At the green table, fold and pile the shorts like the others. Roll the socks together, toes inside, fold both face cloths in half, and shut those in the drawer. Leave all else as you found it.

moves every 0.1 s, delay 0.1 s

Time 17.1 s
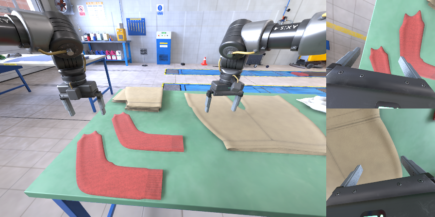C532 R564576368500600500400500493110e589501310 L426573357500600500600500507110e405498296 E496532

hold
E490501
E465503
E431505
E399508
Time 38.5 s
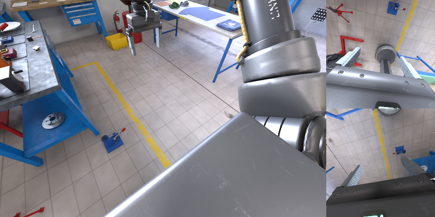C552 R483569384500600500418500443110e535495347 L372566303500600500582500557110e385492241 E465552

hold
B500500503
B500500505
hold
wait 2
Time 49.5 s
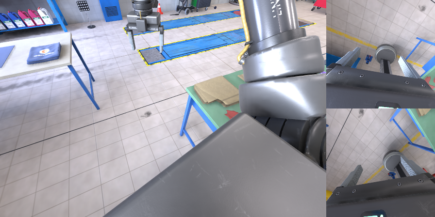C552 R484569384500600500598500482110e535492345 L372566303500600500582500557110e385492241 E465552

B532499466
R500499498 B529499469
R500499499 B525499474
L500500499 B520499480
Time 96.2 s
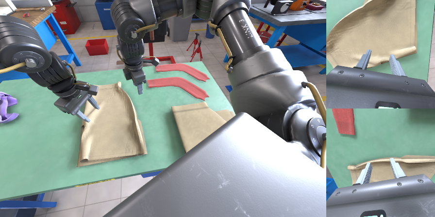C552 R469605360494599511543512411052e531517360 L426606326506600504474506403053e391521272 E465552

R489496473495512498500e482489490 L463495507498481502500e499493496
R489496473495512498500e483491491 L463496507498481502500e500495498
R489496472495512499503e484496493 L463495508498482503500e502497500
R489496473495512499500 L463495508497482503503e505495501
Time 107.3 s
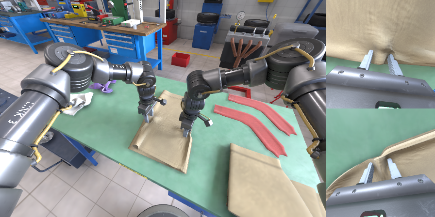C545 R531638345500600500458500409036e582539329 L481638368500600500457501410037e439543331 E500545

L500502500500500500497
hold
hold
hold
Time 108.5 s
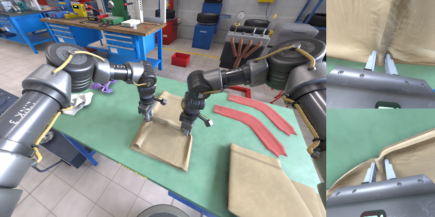C545 R531638345499600500457500410024e583540329 L481638368500600500457500410025e439543331 E500545

R500502500500500499494 L499502500500500500496
hold
hold
hold
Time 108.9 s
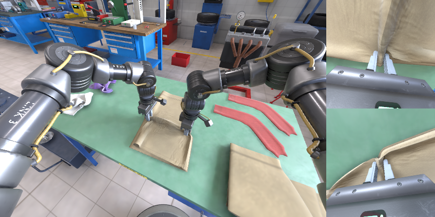C545 R531638345500600501457501410018e582539329 L481638368500600500457500410019e439543331 E500545

R500502500499500500491 L500502500500500500491
R500502501499500500491 L500502500500500500491
R500502500500500500494 L499502501500500500495
R500502500500500500494 L499502501500500500495
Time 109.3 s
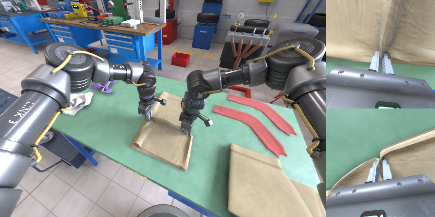C545 R531638345500600500457500410011e582540329 L481638368500600500457500410008e438543331 E500545

R500502500500500500494
R500502500500500500494
R500502500500500500495
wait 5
R501498500 L499497501
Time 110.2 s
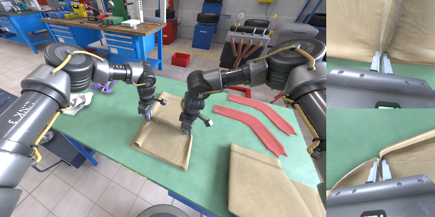C545 R531638345500600501457500410011e583540329 L481638368500600500457501410008e438543331 E500545

R501493500 L499493501
R501490500 L499490501
R501489499 L498489500
R501489499e499489498 L498488500e501489498
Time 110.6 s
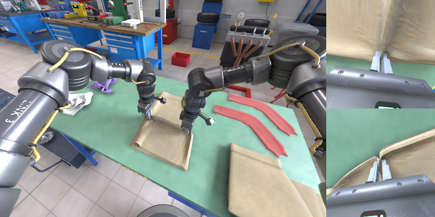C545 R531635345500600500457500410010e583537328 L481635368500600500457500410007e438540331 E500545

R501487499 L498487501
R501481500 L499481501
R501474500 L499474500
R501470500 L499469500
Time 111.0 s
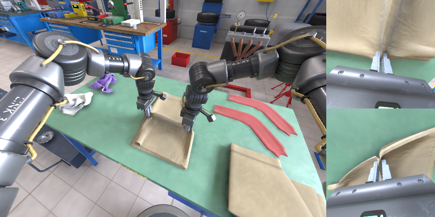C545 R531627345499600501457500410010e584531327 L481627368500600500457501410007e437535329 E500545

R501469499 L499469500
R501469499 L499468500
R500470499 L499469500
R501469499e499476491 L499469500
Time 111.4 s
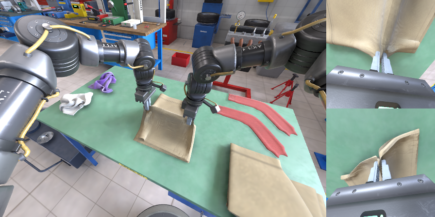C545 R531615345499600501457500410009e585523324 L481615368501600500457501410007e437527327 E500545

R501471499 L499471500
R500481499 L499480500
hold
hold
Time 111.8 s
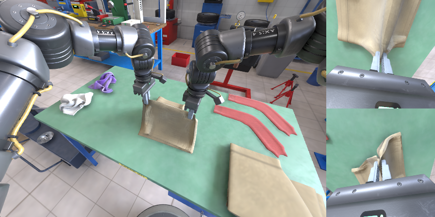C545 R531607345499600501457500410009e585517322 L481607368501600500457501410007e437522326 E500545

hold
R501500500
hold
hold
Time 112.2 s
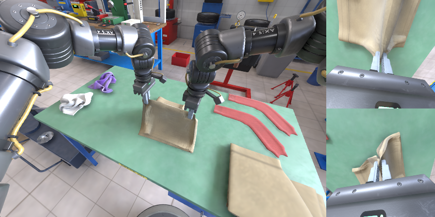C545 R531607345499600500457500410009e585517322 L481607368501600500457500410007e437522326 E500545

hold
R501498501 L499497501
R501486503500499499500 L499486502501498500500
R500474506502497499500 L498473503502497500500
R500466508502497499500e494476489 L497465503502497500500
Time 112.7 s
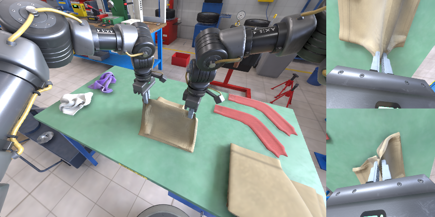C545 R531603345500600501458501409009e585514320 L481604369501600501459501409007e437519324 E500545

R500465509502497499500e491469485 L497464503502497500500e504473488
R500465509502497499500e491470484 L498465503503497500500e505471485
R500466510503497499500e492475486 L498465504503497500500e504474486
R500465510503497499500 L498465504503497500500
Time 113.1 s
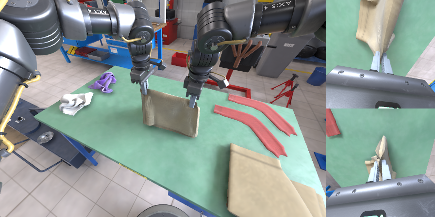C545 R531590349500600504462504407009e582503314 L480590370501600504463504407007e439509320 E500545

R500465510503497499500 L498465504502497500500
R499466509502497499500 L498466503502497500500
R499467510503496499500 L498466504503496499500e506481486
R499472516505495499500 L496472506505495499500e502482487
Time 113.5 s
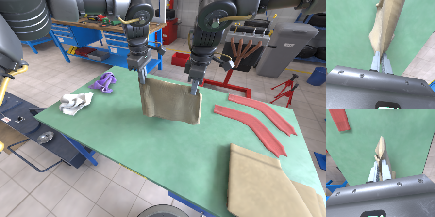C545 R531576353501600507467507406009e579496309 L479576372501600508467508406007e441502315 E500545

R499478523506493498500 L495478509506493499500e497487490
R499482528507491498500 L494482511507491498500e494491494
R498484530507490498500 L494483512507490498500
R498483529508491498500 L494483512507491498500
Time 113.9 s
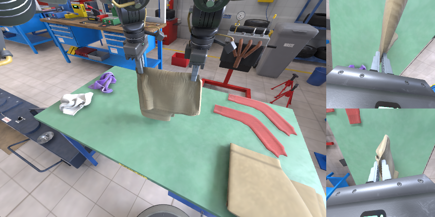C545 R531567362502599515475515404009e574493308 L477567375502599515475515404007e440498312 E500545

R498482528508491498500 L495482511508491499500
R499482527508491499500 L495482510508491499500
R499483528508491499500 L494482510507491499500
R498483529508491498500 L493483511507491498500
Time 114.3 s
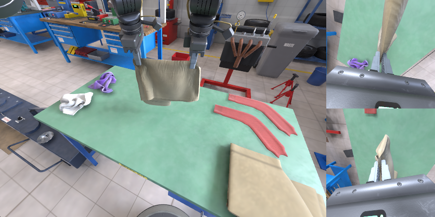C545 R530560375501596526490526404008e568492307 L475560380501596527490527404007e438495310 E500545

R498484527507492498500 L494484510507491498500
R499489517505495499500 L495489506505494499500
L498495502
hold
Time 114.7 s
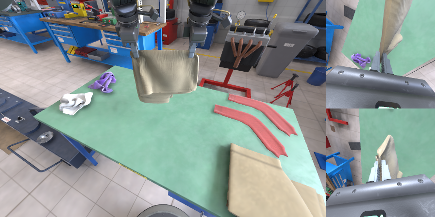C545 R529554384500594534500534406008e565492307 L473554384501594534500534406007e437494309 E500545

hold
hold
B499500503
B498500512
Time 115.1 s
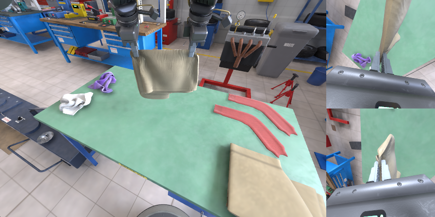C545 R529554384499594534500534406008e564492307 L473554384500594534500534406007e437494309 E500545

B496500525
R499499498 L497499498 B493500540
R497499499500500499500 B490500552
R497499498 L495499498 B489499562
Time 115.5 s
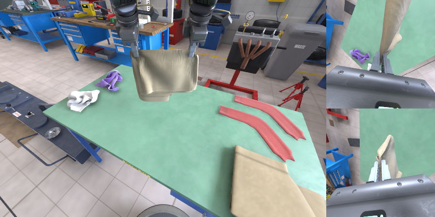C545 R529554384499594534500534406008e562492308 L473554384500594534500534406007e434494306 E500545

B488499570
R500500498 B487499575
L499500499 B485499578
B485499579
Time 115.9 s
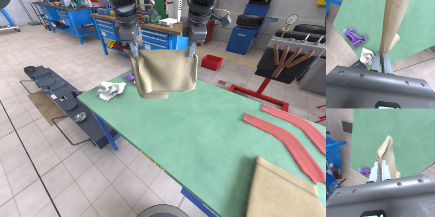C545 R528554384500594534500534406008e561492308 L473554384500594534500534406007e434494306 E500545

B486499578
B487499573
B488499566
B489499558
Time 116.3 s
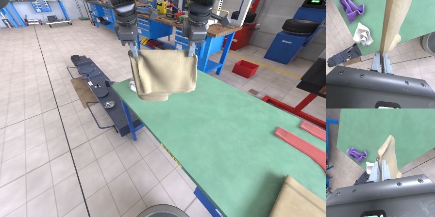C545 R528554384500594534500534406008e562492308 L472554384501594534500534406007e435494307 E500545

L502500499 B491499547
R503500499 L502500499 B494500535
B496500522
R504501500 L502500500 B497500508
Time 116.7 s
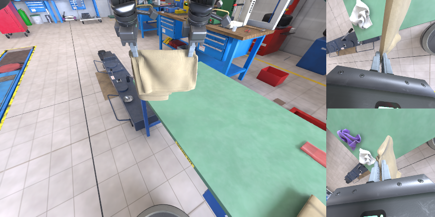C545 R529554384500594534500534406008e564492308 L473554384501594534500534406007e437494309 E500545

R505501500 L503500500 B490500501
B476500499
B461500499
B450500499
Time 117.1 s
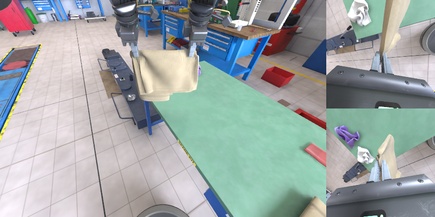C545 R529555384500594533500533406007e564492302 L473556383500594533500533406007e436494304 E500545

B443500500
B444500500
B450500500
B462500500
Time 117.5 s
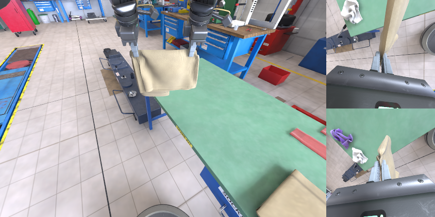C544 R529553384500594535500535406007e565492307 L473553384500594535500535406007e437494309 E500545

B476500500
B491500499
B498500493
B498500484
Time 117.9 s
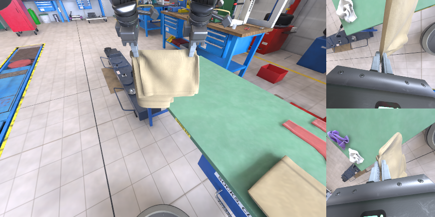C545 R529554384500594535500535406007e565492308 L473554384500594534500534406007e437494310 E500545

B494500473
R504499497 L502498498 B491500464
L502497497 B488500455
B486500447
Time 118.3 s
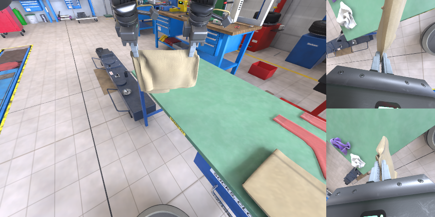C545 R529554384500594534500534406008e566492305 L473555384501594534500534406007e439494309 E500545

R502500498 L501499499 B485501440
B483501434
R502500499500501500500 L501499500 B482501428
B481501424
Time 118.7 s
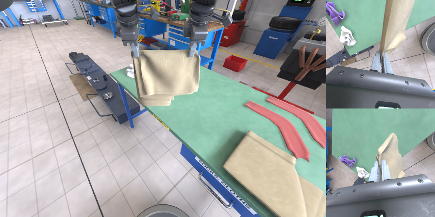C545 R530554384500594534500534406008e567492304 L474555384500594534500534406007e440494309 E500545

R502499497 B480501419
B478502416
B478502415
B479502416
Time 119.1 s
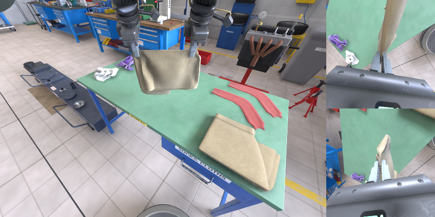C545 R530554384500594534500534406007e568492304 L474555384500594534500534406007e440494309 E500545

B479502417
B479502418
B480502422
R500499499 B481501427
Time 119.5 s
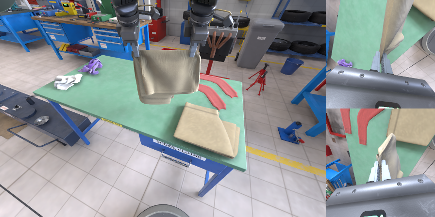C545 R530554384500594534500534406007e568492304 L474555384500594534500534406007e440494310 E500545

B482501431
B484501438
B486501443
R499499500 B488501453
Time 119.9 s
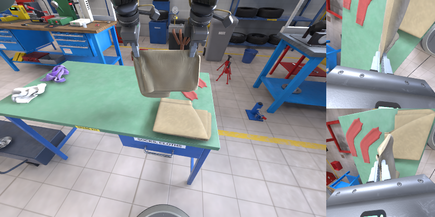C545 R530554384500594534500534406007e567492305 L474554384500594534500534406007e439494310 E500545

L498499500 B490501461
R498500500 B492501470
B495500479
L497500500 B497500489
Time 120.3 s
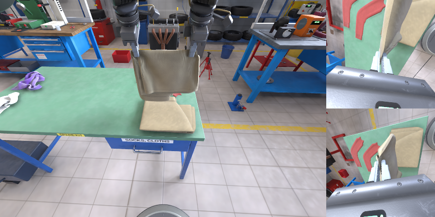C545 R529554384500594534500534406007e565492307 L474554384500594534500534406007e438494309 E500545

R498500500 L497500500
hold
hold
R501499500
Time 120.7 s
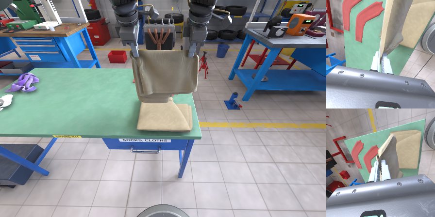C545 R529554384500594534500534406007e565492307 L473554384500594534500534406007e437494309 E500545

hold
R501499499500500500500
hold
hold
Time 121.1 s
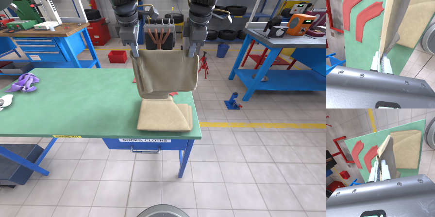C545 R529554384500594534500534406007e565492307 L473554384500594534500534406007e437494309 E500545

hold
hold
hold
hold
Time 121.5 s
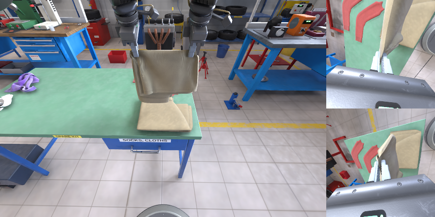C545 R529554384500594534500534406007e565492307 L473554384500594534500534406007e437494309 E500545

hold
hold
hold
hold
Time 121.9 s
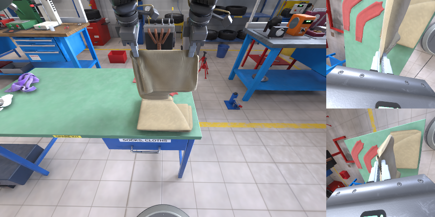C545 R529554384500594534500534406007e565492307 L473554384500594534500534406007e437494309 E500545

hold
hold
hold
hold
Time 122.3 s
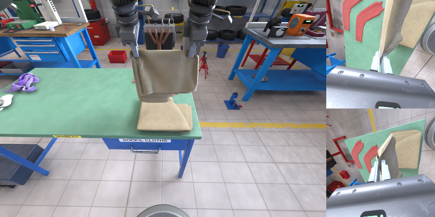C545 R529554384500594534500534406007e565492307 L473554384500594534500534406007e437494309 E500545

hold
hold
hold
hold
